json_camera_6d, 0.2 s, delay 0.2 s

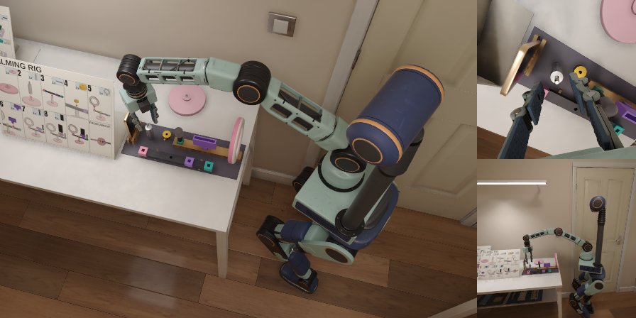R -308 -126 1609, -1 45 89, 85 -46 24, 44. Base. Camera 1511, 2 -45 -89
{"arm": {"position": [-0.308, -0.126, 1.609], "rotation": [-0.521, -0.765, 0.379, 0.854, -0.461, 0.243], "gripper": 0.044}, "base": [0.000, 0.000, 0.000]}

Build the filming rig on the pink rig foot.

{"arm": {"position": [-0.309, -0.124, 1.613], "rotation": [-0.518, -0.768, 0.377, 0.855, -0.458, 0.244], "gripper": 0.044}, "base": [0.000, 0.000, 0.000]}
